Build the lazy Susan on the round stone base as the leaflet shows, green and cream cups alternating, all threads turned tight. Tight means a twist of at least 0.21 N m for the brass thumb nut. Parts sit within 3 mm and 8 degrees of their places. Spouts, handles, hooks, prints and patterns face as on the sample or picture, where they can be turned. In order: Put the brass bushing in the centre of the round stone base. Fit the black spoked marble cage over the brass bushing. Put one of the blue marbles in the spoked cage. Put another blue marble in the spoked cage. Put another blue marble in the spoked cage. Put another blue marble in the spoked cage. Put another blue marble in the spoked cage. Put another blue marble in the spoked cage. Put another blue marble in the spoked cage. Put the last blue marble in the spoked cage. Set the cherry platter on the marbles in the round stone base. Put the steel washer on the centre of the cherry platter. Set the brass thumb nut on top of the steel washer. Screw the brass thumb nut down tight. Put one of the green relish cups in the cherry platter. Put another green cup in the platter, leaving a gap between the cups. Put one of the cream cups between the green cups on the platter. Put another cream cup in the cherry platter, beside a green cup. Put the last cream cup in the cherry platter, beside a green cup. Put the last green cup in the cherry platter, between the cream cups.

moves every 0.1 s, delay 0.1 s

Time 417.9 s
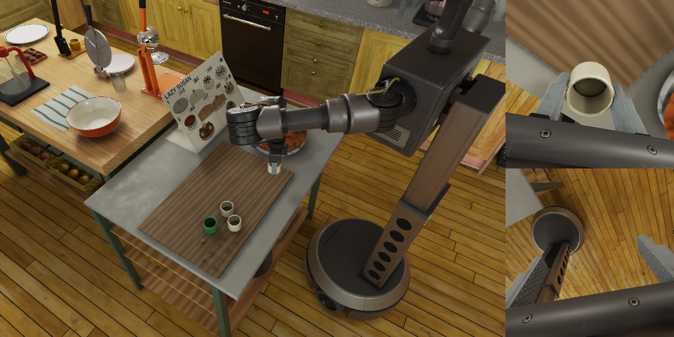C548 R656664610500600500568500573110e716587587 L520762485500600499508501600048e492665440

L518491556e506496561
L517491556e510496559
L515492558501500500500e513496556
L513492558e516495554
L512492558e518493551
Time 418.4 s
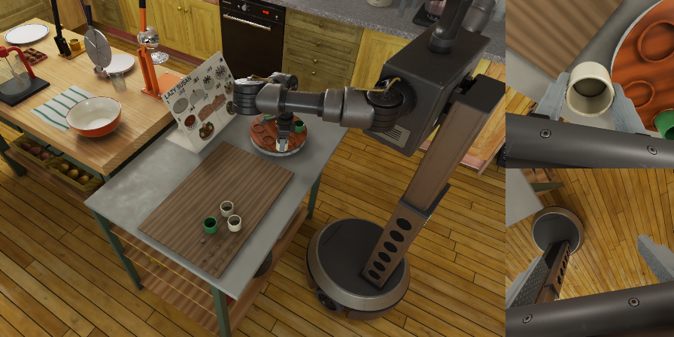C548 R656664610500600500568500573110e716587588 L529758513500600499508501600048e496664470

L511491558e522485553
L510492558e525483551
L509491558e526488549
L509491558
L509492558
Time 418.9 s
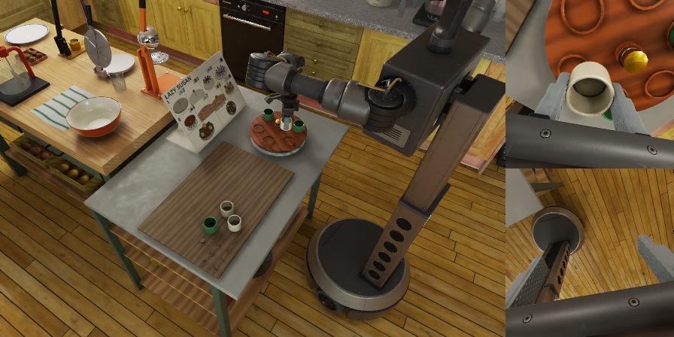C548 R656664610500600500568500573110e716587588 L535754541500600500508500600048e507658495

L508494558
L507505552
L506516545
L504529531
L502535517
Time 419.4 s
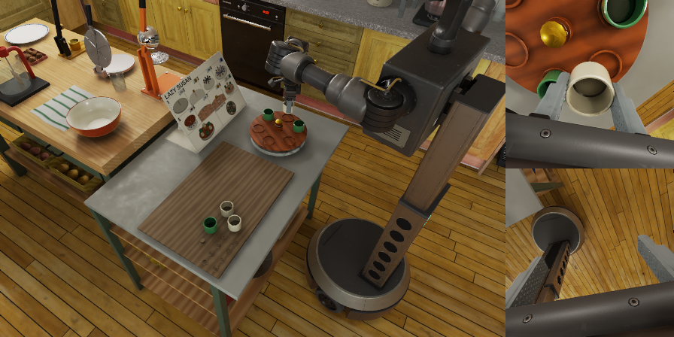C548 R656664610500600500568500573110e716587588 L539755568500600500508500600048e524660514

L500532506
L499523500
L499511499
hold
L500500500
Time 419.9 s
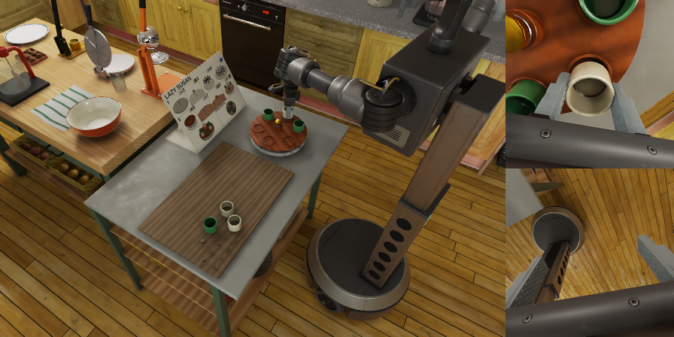C548 R656664610500600500568500573110e716587588 L539767572500600500508500600048e531670519

hold
hold
hold
L499502499
L499503499
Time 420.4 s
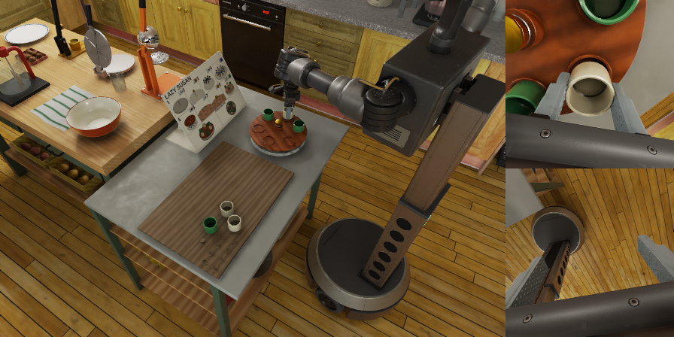C548 R656664610500600500568500573110e716587588 L539767573500600500508500600048e531670519

L500504500
L501504500
L501505500
L500504500
L500504500
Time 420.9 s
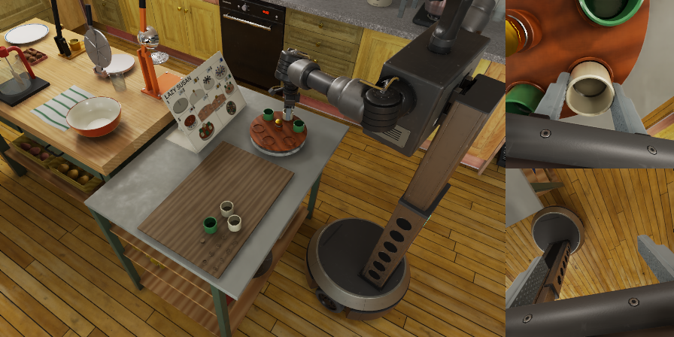C548 R656664610500600500568500573110e716587588 L539770572500600500508500600048e531671519

L500503500500500500513
hold
L500500500
hold
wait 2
L500491500
